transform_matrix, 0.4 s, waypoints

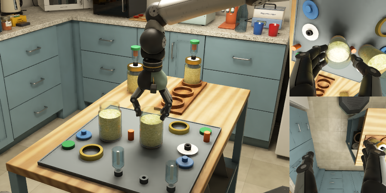R 492 -321 333, 0 0 -100, 0 100 0, 126, tips 0 -75 145, 23 74 147, 0 74 147, -23 74 147. L 615 542 124, -1 -1 -100, 96 28 -1, 64, tips 0 42 145, 23 -34 146, 0 -39 147, -23 -34 147. Base. Camera 313 1489 615, 30 -87 -40, -94 -33 1
right matrix: -1.000 0.000 -0.002 0.492 0.000 1.000 0.000 -0.321 0.002 0.000 -1.000 0.333; gripper: 0.126; thumb: 0.000 -0.075 0.145; index: 0.023 0.074 0.147; middle: 0.000 0.074 0.147; ring: -0.023 0.074 0.147
left matrix: -0.276 0.961 -0.006 0.615 0.961 0.276 -0.006 0.542 -0.004 -0.008 -1.000 0.124; gripper: 0.064; thumb: 0.000 0.042 0.145; index: 0.023 -0.034 0.146; middle: 0.000 -0.039 0.147; ring: -0.023 -0.034 0.147
base: 0.000 0.000 0.000

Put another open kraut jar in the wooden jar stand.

right matrix: -1.000 0.000 -0.002 0.492 0.000 1.000 0.001 -0.321 0.002 0.001 -1.000 0.333
left matrix: -0.276 0.961 -0.007 0.615 0.961 0.276 -0.005 0.542 -0.003 -0.008 -1.000 0.124; gripper: 0.046; thumb: 0.000 0.021 0.141; index: 0.023 -0.023 0.145; middle: 0.000 -0.029 0.146; ring: -0.023 -0.024 0.145
